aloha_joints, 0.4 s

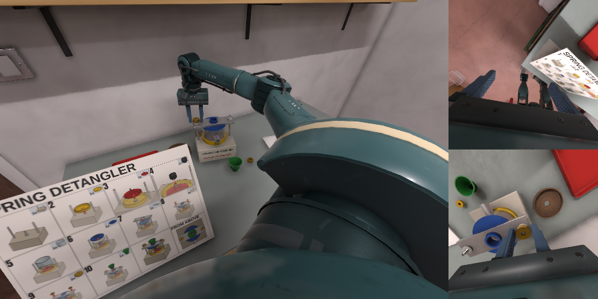R joints 81 53 -73 57 -99 95 -129, 552 -464 184, 0 1 -100, 73 68 1, 34. L joints 132 42 -113 89 -60 97 -137, 464 230 390, 0 0 -100, 0 -100 0, 110. Torso joints 456. Base. Head -51 41. Camera 82 -65 551, 47 -58 -66, -78 -63 0
[2.306, 0.725, -1.968, 1.557, -1.042, 1.701, -2.384, 1.00, 1.420, 0.919, -1.276, 1.002, -1.736, 1.665, -2.255, 0.31, 0.456, 0.000, 0.000, 0.000, -0.893, 0.723]

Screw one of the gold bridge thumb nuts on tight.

[2.306, 0.725, -1.968, 1.557, -1.042, 1.701, -2.384, 1.00, 1.425, 0.920, -1.286, 1.001, -1.730, 1.662, -2.668, 0.18, 0.456, 0.000, 0.000, 0.000, -0.890, 0.722]
